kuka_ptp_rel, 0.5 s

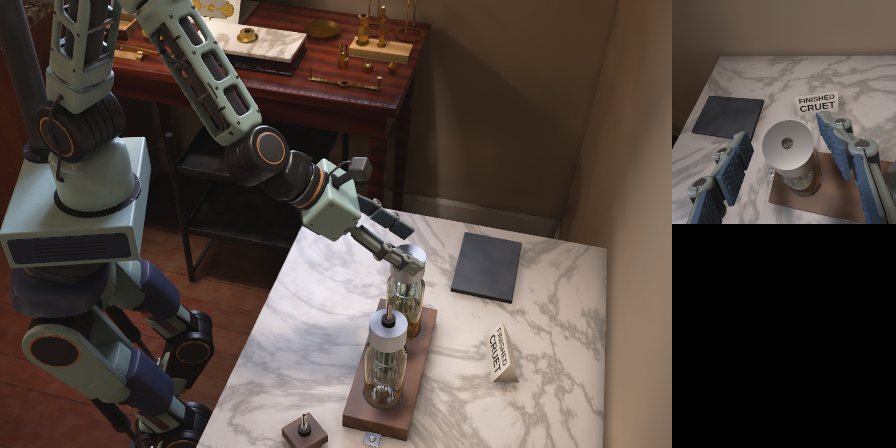R joints 37 16 -6 121 87 33 63, 532 -265 1073, 76 1 -65, 1 -100 0, 70. Torso joints 377. Base. Camera 338 -1117 1869, 8 75 -66, 100 -10 1

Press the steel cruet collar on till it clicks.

PTP_REL {A1 -0.12, A2 -0.47, A3 -0.10, A4 -0.21, A5 -1.14, A6 -0.01, A7 1.32}
GRIP(33.6)
